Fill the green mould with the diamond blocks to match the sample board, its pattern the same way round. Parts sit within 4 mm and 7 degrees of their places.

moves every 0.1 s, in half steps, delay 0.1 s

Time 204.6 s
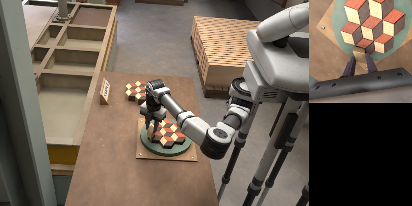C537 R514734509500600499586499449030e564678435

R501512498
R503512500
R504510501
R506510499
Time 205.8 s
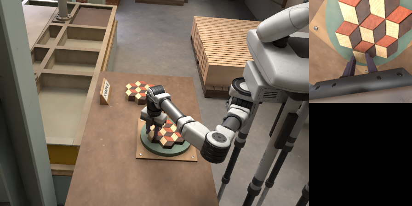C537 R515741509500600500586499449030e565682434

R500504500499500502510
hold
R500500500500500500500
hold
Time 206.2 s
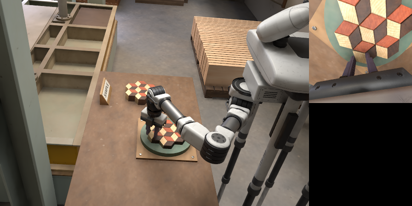C537 R515742509500600499586500449030e564683434

hold
hold
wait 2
R500484500
R500464500
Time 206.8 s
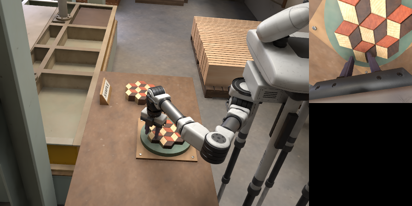C537 R515742509500600499586500449040e565683434

R500434500
R502410501
R502398501
R502400501500502500520
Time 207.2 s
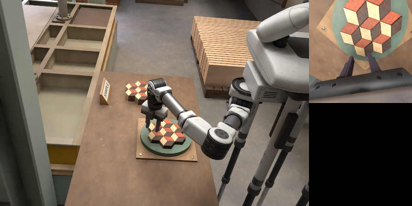C537 R515730509500600499586500449040e565677435

R502422501
R500448500
R500476500
hold
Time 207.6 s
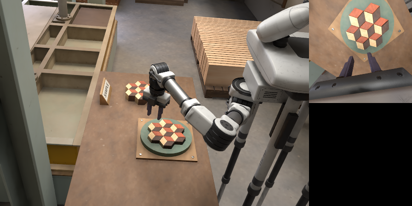C537 R515713509500600499586500448048e566669436

hold
hold
hold
hold
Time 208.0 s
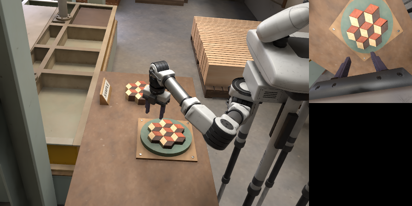C537 R515712509500600499586500448060e566668436

hold
hold
hold
hold
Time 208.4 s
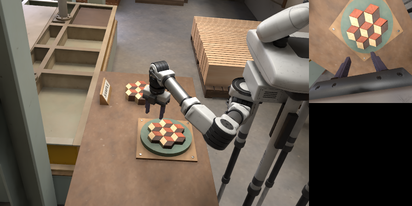C537 R515712509500600499586500448060e566668436

done
